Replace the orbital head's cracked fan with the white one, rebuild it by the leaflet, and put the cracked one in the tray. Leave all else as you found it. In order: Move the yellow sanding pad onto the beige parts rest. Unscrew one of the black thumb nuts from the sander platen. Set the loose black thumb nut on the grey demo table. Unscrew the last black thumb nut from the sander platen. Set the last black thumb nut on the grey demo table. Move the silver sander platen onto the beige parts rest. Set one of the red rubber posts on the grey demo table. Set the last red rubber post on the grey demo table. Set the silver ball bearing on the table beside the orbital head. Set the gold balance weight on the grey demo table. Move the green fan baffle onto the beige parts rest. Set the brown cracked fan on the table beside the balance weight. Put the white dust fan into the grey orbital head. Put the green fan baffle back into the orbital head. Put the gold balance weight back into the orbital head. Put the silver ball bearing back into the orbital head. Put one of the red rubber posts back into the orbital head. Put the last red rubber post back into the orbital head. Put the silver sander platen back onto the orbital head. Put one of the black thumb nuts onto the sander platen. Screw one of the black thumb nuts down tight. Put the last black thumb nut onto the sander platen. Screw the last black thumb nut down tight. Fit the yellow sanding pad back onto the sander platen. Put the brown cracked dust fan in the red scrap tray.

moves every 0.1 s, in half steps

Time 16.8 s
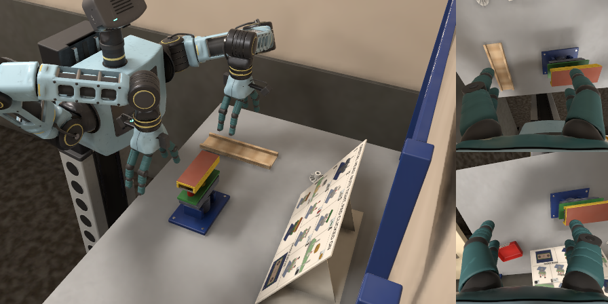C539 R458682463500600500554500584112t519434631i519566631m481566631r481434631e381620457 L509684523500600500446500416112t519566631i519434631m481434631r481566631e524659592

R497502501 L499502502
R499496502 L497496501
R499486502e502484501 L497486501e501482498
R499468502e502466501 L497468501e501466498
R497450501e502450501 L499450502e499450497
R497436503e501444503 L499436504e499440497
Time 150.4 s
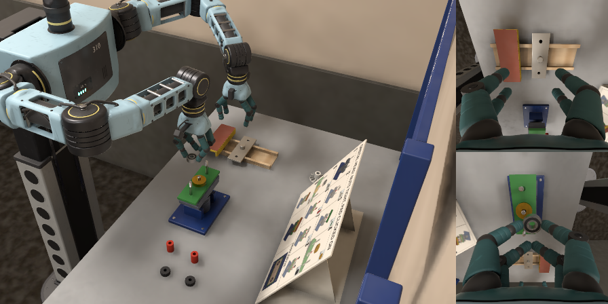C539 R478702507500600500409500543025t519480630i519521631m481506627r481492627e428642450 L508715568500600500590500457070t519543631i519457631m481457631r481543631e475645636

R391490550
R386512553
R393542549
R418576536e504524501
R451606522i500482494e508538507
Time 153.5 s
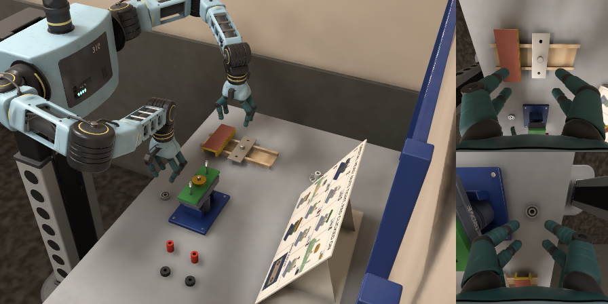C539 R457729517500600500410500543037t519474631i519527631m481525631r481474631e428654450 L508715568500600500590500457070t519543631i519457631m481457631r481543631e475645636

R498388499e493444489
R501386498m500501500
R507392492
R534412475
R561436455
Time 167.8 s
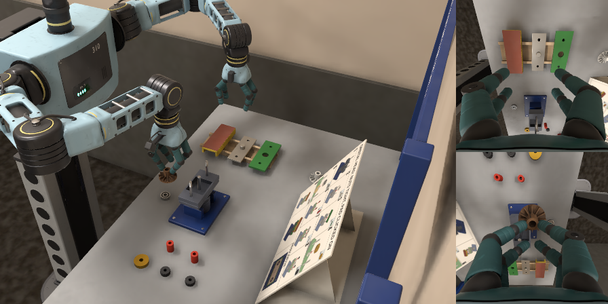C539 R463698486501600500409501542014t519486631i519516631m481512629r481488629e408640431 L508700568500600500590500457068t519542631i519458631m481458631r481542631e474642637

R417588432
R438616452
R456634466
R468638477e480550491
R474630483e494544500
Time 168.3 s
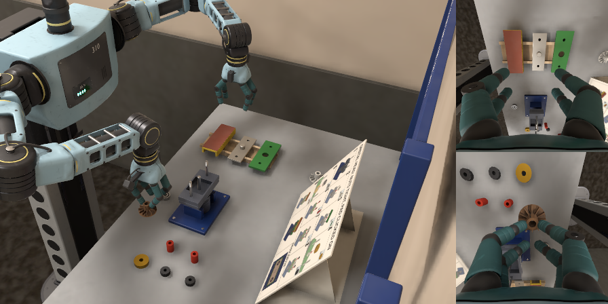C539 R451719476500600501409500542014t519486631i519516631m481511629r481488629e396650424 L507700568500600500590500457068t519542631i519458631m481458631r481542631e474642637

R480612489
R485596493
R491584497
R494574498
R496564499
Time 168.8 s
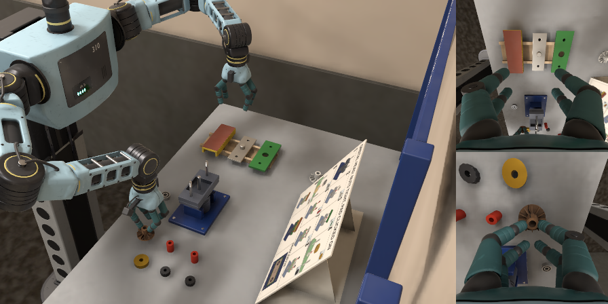C539 R448739474499600500409499542014t519486631i519516631m481511629r481488629e397657425 L507700568500600500590500457068t519542631i519458631m481458631r481542631e474642637

R498550499
hold
hold
Rt500503499i500494498m500501501r500499501
hold
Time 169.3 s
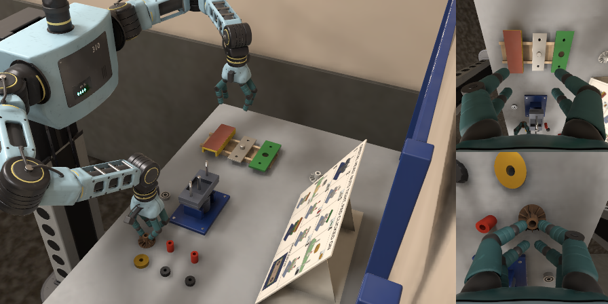C539 R448745474500600500409500542014t519486631i519516631m481512629r481488629e398660426 L507700568500600500590500457068t519542631i519458631m481458631r481542631e474642637

hold
Rt500502500i500497499 L515510507500496500500t500489500i500511500m500511500r500489500
Rt500501500i500499500m500499499r500501499 L534518513500494500500t500487500i500512500m500512500r500488500
R498500499t500498500i500502500m500501499r500499499 L561530525500490500500t500488500i500512500m500512500r500488500
R498496499t500496500i500504500m500504500r500496500 L583540534500486500500t500488500i500512500m500512500r500488500
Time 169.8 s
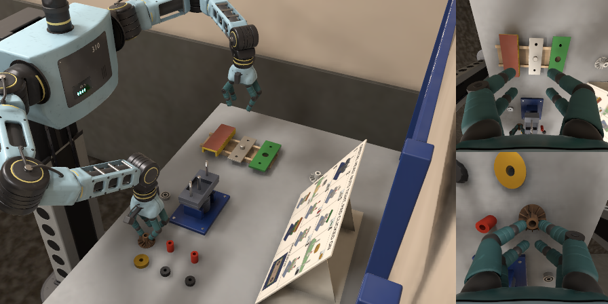C539 R448745474500600500409500542017t519484631i519517631m481512629r481488629e397660425 L514703570499600500592501461045t519530631i519469631m481469631r481531631e475642636

R498480499t500490500i500509500m500510501r500490501 L601550540500482500500t500498500i500503500m500503500r500497500
R497458495t500479500i500521500m500523502r500477502 L608554544501482498500t500496500i500507499m500507499r500493499
R496432480t500481500m500521502r500479502 L604552541501482498500t500499500i500501500m500501500r500498500
R496412461m500517501r500483501 L593546537501484496500t500495500i500507499m500507499r500493499
R494402437i500506499 L570536530501488496500t500497500i500503500m500503500r500497500
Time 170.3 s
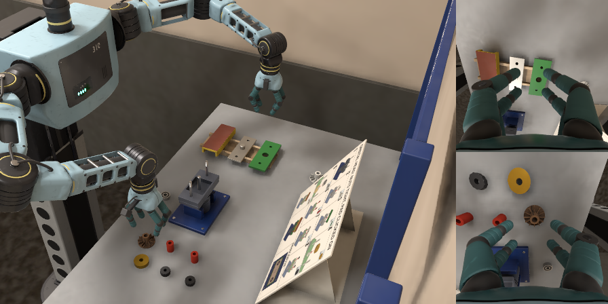C539 R448734470500600500409500542058t519463631i519537631m481535631r481465631e394656423 L534713579498600500596502472032t519524631i519476631m481476631r481524631e479645630

R492402417 L548524520501492496500i500505499m500505499r500496499
R489404406m500502500r500498500 L528514511i500499500m500499500r500501500
R489404399 Lt500497499i500505499m500505499r500495499
R490404398e435464491 Lt500499500i500500501m500500501r500500501
R490406398e447468495
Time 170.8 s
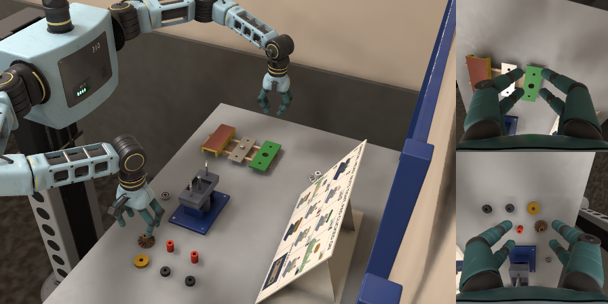C539 R447714451501600501409500542059t519462631i519538631m481537631r481463631e379648419 L539715581499600500597501474026t519521631i519479631m481479631r481521631e481646627

R491414406 L497500501t500501501i500498501m500498501
R492426417 Lr500501500
R493444439
R495462458
R497480478
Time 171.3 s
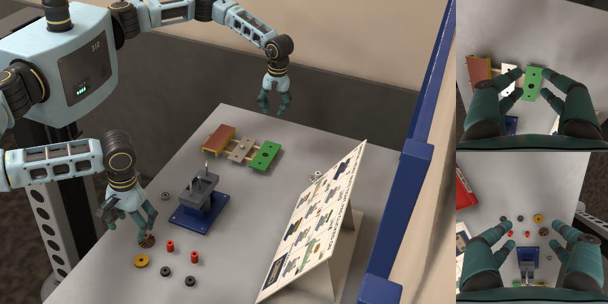C539 R446701437500600501409500542059t519462631i519538631m481537631r481463631e371644419 L539715581500600500597500474028t519522631i519478631m481478631r481522631e481646628

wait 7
R499502502
hold
hold
hold
hold
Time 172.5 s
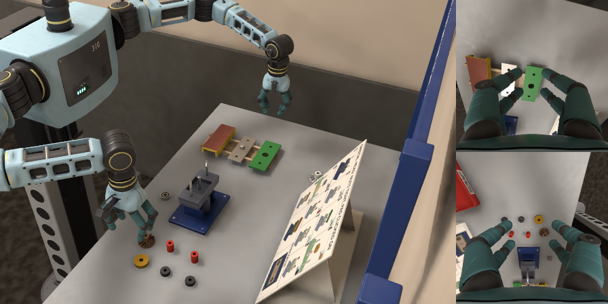C539 R446700436500600500409500542059t519462631i519538631m481537631r481463631e371644419 L539715581500600500597500474028t519522631i519478631m481478631r481522631e481646628

B506500495
B517501488
B529502480
B538502474
B544501469
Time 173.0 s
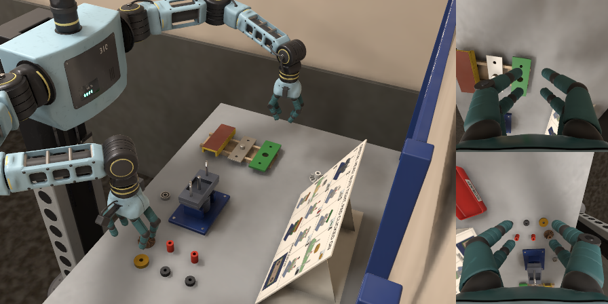C539 R450700429500600500412500547059t519462631i519538631m481537631r481463631e375644415 L550715568500600500595500469028t519522631i519478631m481478631r481522631e495646618

B547501467
R494500500 B546502467
B541502471
B534501476
B523501484
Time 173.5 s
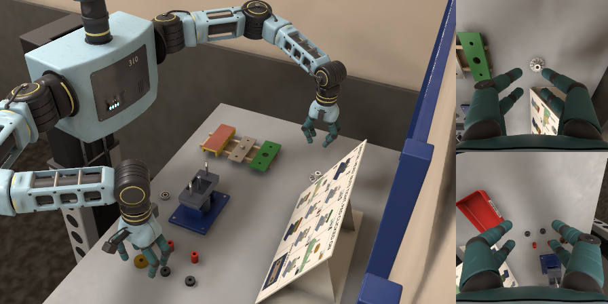C539 R457700412500600500418500557059t519462631i519538631m481537631r481463631e380644407 L573716539500600501591501459028t519522631i519478631m481478631r481522631e522646596

B511501492
hold
L494498506498500499500
hold
hold
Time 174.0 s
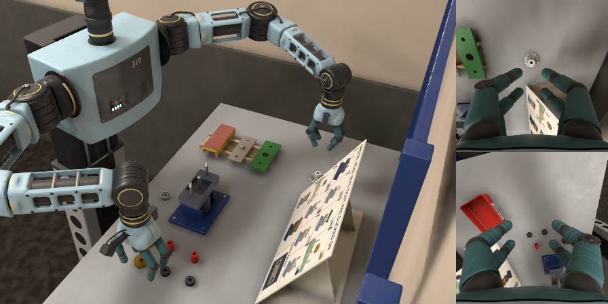C539 R457700411500600500418500558059t519462631i519538631m481537631r481463631e381644407 L574715536500600500591500458028t519522631i519478631m481478631r481522631e525646593

hold
hold
hold
hold
L492524497
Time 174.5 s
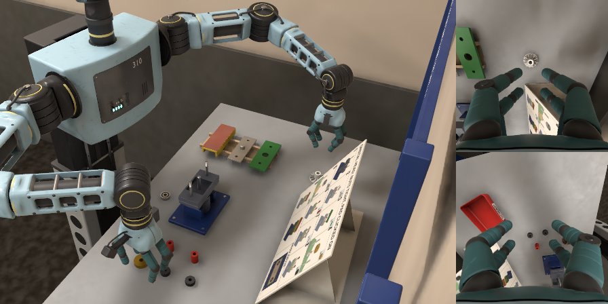C539 R458700411500600500418500558059t519462631i519538631m481537631r481463631e381644407 L575715536500600500591500458028t519522631i519478631m481478631r481522631e525646593

L491550491
L485582482
L481600481
L480592483
L483574488
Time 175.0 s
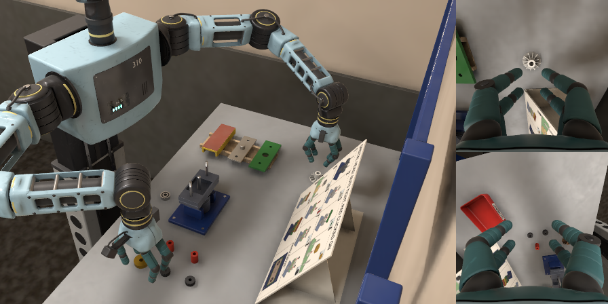C539 R458700410500600500418500558059t519462631i519538631m481537631r481463631e381644406 L573730533499600500591501458028t519522631i519478631m481478631r481522631e526651589

L487544494
hold
hold
hold
L499502502
hold
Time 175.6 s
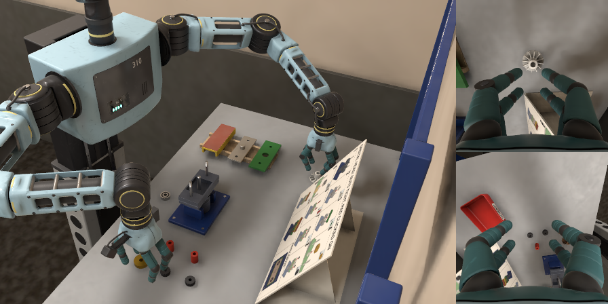C539 R458700411500600500418500558059t519462631i519538631m481537631r481463631e381644407 L571735532500600500591500458028t519522631i519478631m481478631r481522631e527653588

L500508500
L498520499
L498534499
L497546501
L500546500
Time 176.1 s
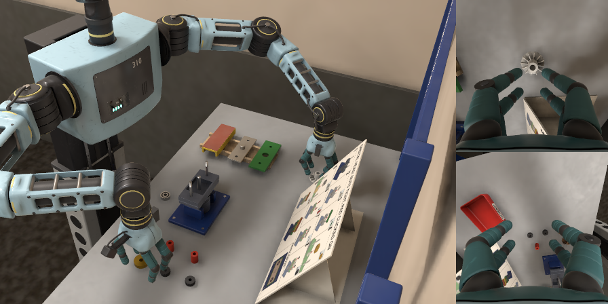C539 R458700411500600500418500558059t519462631i519538631m481537631r481463631e381644407 L572740532500600500591500458028t519522631i519478631m481478631r481522631e527655586

L499542502499500497500
L499530502
L497518501
hold
hold
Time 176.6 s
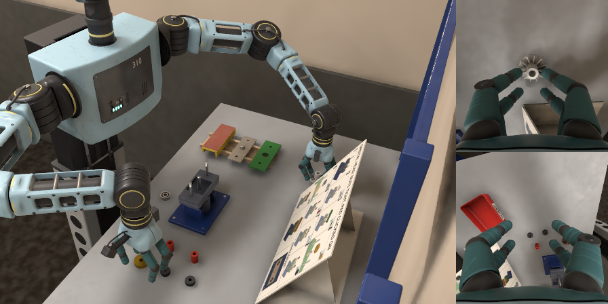C539 R458700411500600500418500558059t519462631i519538631m481537631r481463631e381644407 L572745532501600500591499458028t519522631i519478631m481478631r481522631e527657585

hold
Lt500494500i500505500m500505500r500495500
hold
Lt500494500i500505500m500505500
Lt500496500i500505500m500505500r500495500
Lt500497499i500504499m500504499r500497499
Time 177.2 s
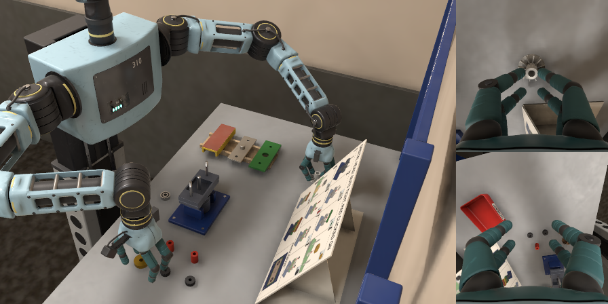C539 R458700411500600500418500558059t519462631i519538631m481537631r481463631e381644407 L572745532501600500591499458016t519516632i519483631m481483631r481517631e527657585

Lt500495498i500507498m500506498r500494498
L499498502t500495498i500507498m500506498r500495498
L497478501
L496454499
L487426489
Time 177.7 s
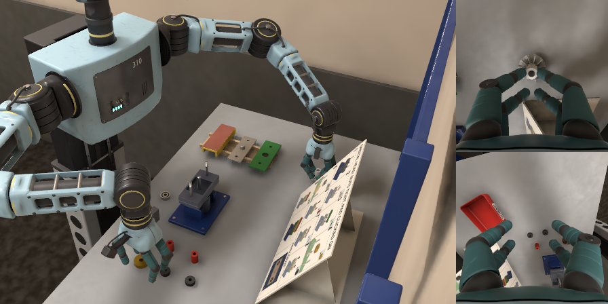C539 R458700411500600500418500558059t519462631i519538631m481537631r481463631e381644407 L571741531501600500591499458014t519514631i519484631m481489629r481512629e527656586

L472410476502502501500
L446410453501504503500e504456501
L424420430501506503500e501462490
L410432417499506502500e508468477
L401438410500508500500
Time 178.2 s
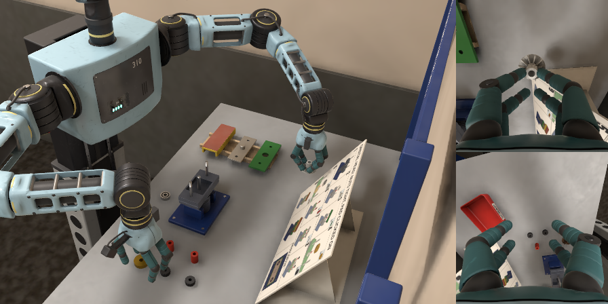C539 R458700410500600500418500558059t519462631i519538631m481537631r481463631e381644407 L560724520501600500589499455014t519514631i519484631m481490629r481511629e527649587

L399440410500508500500
L398442407502508501500
L398442407499508502500
L398442407499508502500
L398442407499508502500
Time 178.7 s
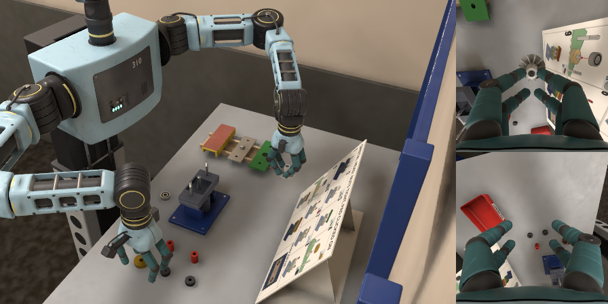C539 R458700410500600500418500558059t519462631i519538631m481537631r481463631e381644406 L540712501501600500587499450014t519514631i519484631m481490629r481511629e529644577

L398442409499508502500e498468417
L398444409499506502500
L399442410499506502500
L399442410500508500500
L401440410500508500500
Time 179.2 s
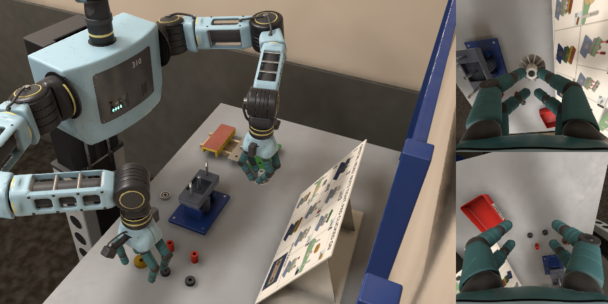C539 R458700410500600500418500558059t519462631i519538631m481537631r481463631e381644407 L520700481501600500584500446014t519514631i519484631m481490629r481511629e527638559

L404440415500508500500
L412442422499506502500
L428454438
L448466455497504501500
L470480475
